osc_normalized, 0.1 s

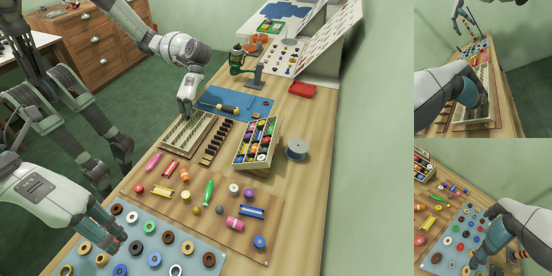R 583 -333 171, 0 0 -100, 100 0 0, 119, tips 21 -14 152, 30 130 154, 6 130 155. L 491 172 27, 1 -14 -99, -27 95 -14, 0, tips 21 -50 152, 25 -66 154, 9 -56 79. Base. Camera 876 -366 582, -33 60 -73, 89 45 -3

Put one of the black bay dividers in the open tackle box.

[0.000, 0.000, 0.000, 0.000, 0.000, 0.000, -1.00, 0.000, 0.000, 0.000, 0.000, 0.000, 0.000, 0.000, 0.000, 0.000, 0.000, 0.000, -0.013, 0.000, 0.000, 0.000, 1.00, 0.000, 0.000, 0.000, 0.000, 0.000, 0.000, 0.000, 0.000, 0.000, 0.000, 0.000, 0.000]
